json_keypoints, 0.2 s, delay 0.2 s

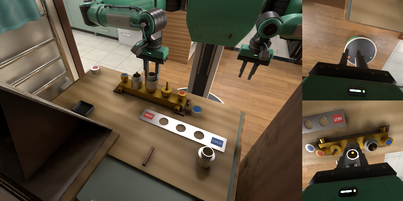R 507 -231 133, 2 0 -100, -17 -99 0, 35. L 380 140 118, 0 0 -100, -16 -99 0, 26. Camera 1076 -76 560, -69 -19 -70, -27 96 1
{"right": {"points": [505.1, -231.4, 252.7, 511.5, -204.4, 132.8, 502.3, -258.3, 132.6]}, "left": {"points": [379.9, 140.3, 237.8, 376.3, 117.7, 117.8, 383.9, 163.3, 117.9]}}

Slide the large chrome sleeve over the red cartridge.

{"right": {"points": [505.4, -231.2, 229.6, 511.2, -208.2, 109.7, 503.4, -254.0, 109.6]}, "left": {"points": [380.0, 140.3, 237.8, 376.4, 117.7, 117.7, 384.0, 163.2, 117.8]}}
